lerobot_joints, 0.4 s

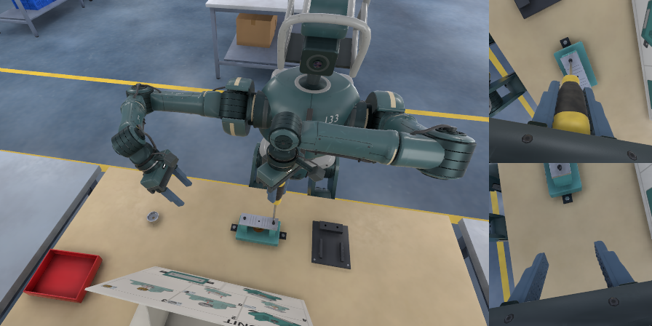R joints 132 93 -117 119 -58 90 120, 325 -321 148, 0 51 -86, 100 1 0, 60. L joints 118 6 -88 98 -61 91 -34, 328 -59 213, 0 0 -100, 80 -59 0, 29. Torso joints 332. Base. Camera 758 -59 790, -66 -13 -74, -18 98 -1
{"right_j1.pos": 132.5, "right_j2.pos": 93.2, "right_j3.pos": -117.1, "right_j4.pos": 118.7, "right_j5.pos": -57.5, "right_j6.pos": 89.6, "right_j7.pos": 119.8, "right_grip.pos": 55, "left_j1.pos": 118.4, "left_j2.pos": 6.1, "left_j3.pos": -88.0, "left_j4.pos": 97.5, "left_j5.pos": -61.2, "left_j6.pos": 90.9, "left_j7.pos": -34.2, "left_grip.pos": 26, "t1.pos": 332.0, "forward.pos": 0.0, "left.pos": 0.0, "turn_left.pos": 0.0}

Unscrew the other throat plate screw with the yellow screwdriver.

{"right_j1.pos": 132.3, "right_j2.pos": 93.3, "right_j3.pos": -117.2, "right_j4.pos": 118.7, "right_j5.pos": -57.7, "right_j6.pos": 89.5, "right_j7.pos": 119.6, "right_grip.pos": 55, "left_j1.pos": 111.7, "left_j2.pos": 5.7, "left_j3.pos": -81.5, "left_j4.pos": 98.0, "left_j5.pos": -66.8, "left_j6.pos": 96.9, "left_j7.pos": -84.4, "left_grip.pos": 0, "t1.pos": 333.4, "forward.pos": 0.0, "left.pos": 0.0, "turn_left.pos": 0.0}
